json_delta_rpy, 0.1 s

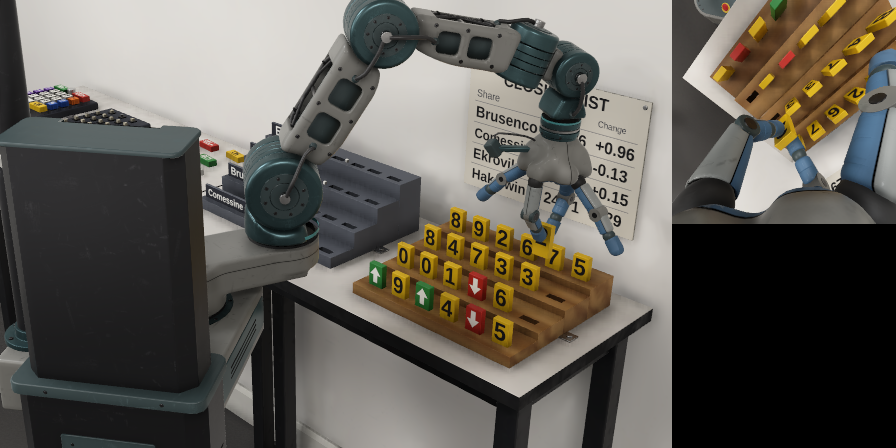R 299 -524 117, 3 3 -100, 82 -57 1, 8, tips 0 -12 157, 124 0 138, 0 14 159, -124 0 138. Base. Camera -1149 -450 764, 90 16 -41, 18 -98 1

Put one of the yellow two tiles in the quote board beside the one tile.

{"arm": {"position": {"x": 9.7, "y": 22.0, "z": 0.1}, "grip": 0.00}}
